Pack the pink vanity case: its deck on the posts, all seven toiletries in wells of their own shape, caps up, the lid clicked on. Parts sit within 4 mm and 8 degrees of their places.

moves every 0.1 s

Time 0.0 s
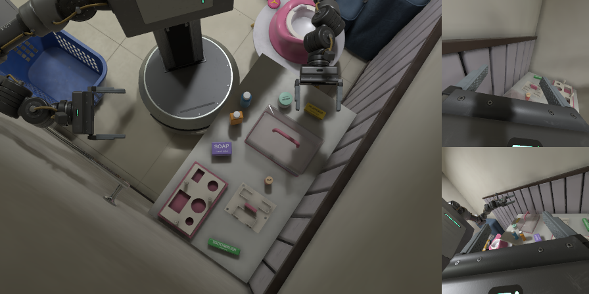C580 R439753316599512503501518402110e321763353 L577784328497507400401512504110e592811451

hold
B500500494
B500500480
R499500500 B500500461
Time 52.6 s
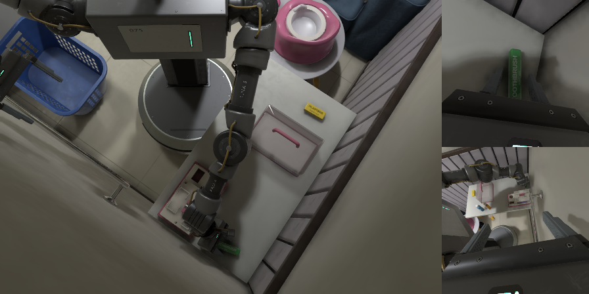C580 R398727316561571464450500413110e320690398 L509857220541579455451477416052e512774298

hold
L500500500500500500460
L500500500500500500467
L500502501
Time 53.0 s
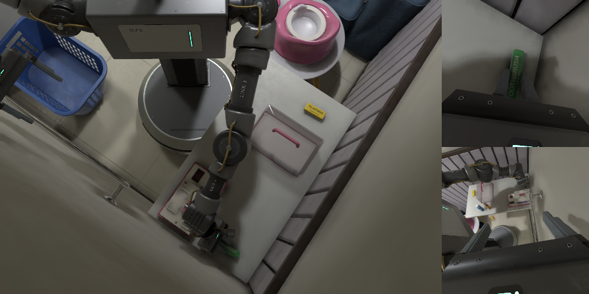C580 R398726316561570464450500413110e320690398 L509856220541579454451477416024e511773298

L500497501500501500500
L500485501500502500500
L498475501501507499500
L496474503502514498500
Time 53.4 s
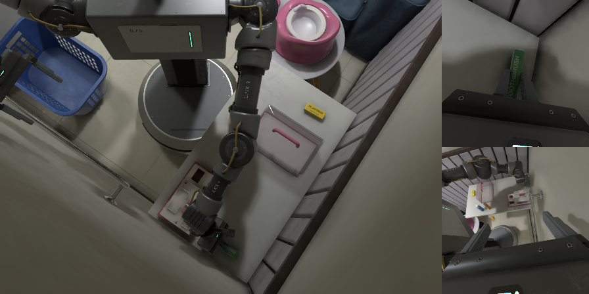C580 R398727316561571464450500413110e320690398 L508853220540579453449477417023e517769296

L494479506502518498500
L493482508502520498500e533479494
L491484508502520498500
L490486509502520498500
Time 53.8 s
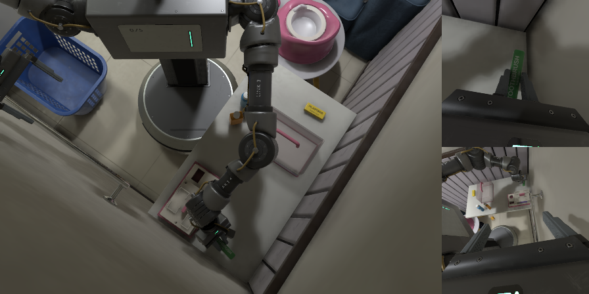C580 R398726316561570464450500413110e320690398 L505843223528579446427482435023e531761293

L490488510502520498500
L489488512501520498500
L488488512501520497500
L488489512501520497500
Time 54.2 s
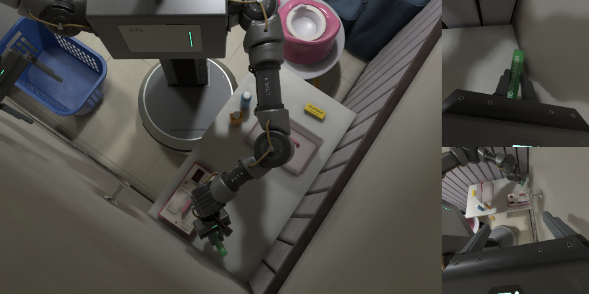C580 R398726316561570464450500413110e320690398 L501838227515579441411485457023e540756293

L488490513501520497500
L488491513501520498500
L487491514501520498500
L487491514501520498500
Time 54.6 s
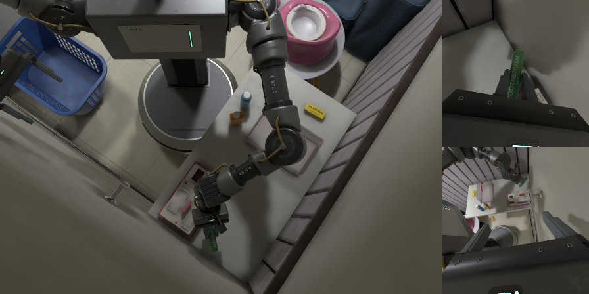C580 R398727316561570464450500413110e320690398 L496835232504580440403489480023e547751294

L487491515500520497500
L487491514500520497500
L487492515500520497500
L487493515500520498500e512488502
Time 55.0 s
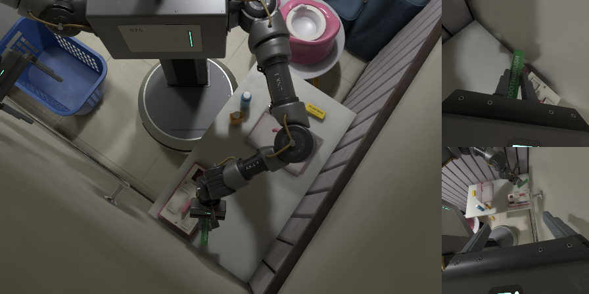C580 R398726316561571464450500413110e320690398 L491832238490580441401493507023e552747295

L487493515500520498500
L487493516500520498500
L487495517499521497500
L487496517499520497500
